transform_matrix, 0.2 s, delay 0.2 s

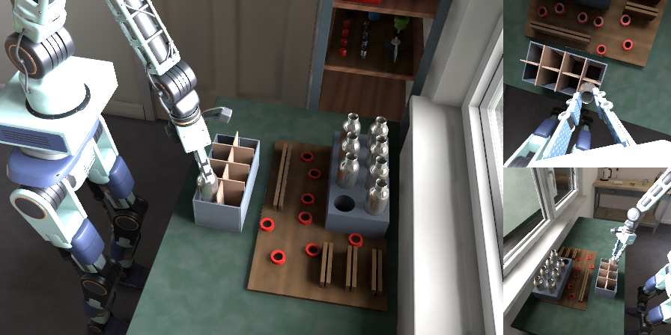R 402 -50 196, 15 9 -99, 54 -84 0, 28. Base. Camera 669 -811 1101, -13 65 -75, 98 21 1
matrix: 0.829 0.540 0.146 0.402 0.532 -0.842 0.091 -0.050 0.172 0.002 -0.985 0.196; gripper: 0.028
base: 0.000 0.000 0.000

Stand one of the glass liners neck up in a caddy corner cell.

matrix: 0.829 0.539 0.148 0.403 0.531 -0.842 0.091 -0.050 0.173 0.003 -0.985 0.185; gripper: 0.018
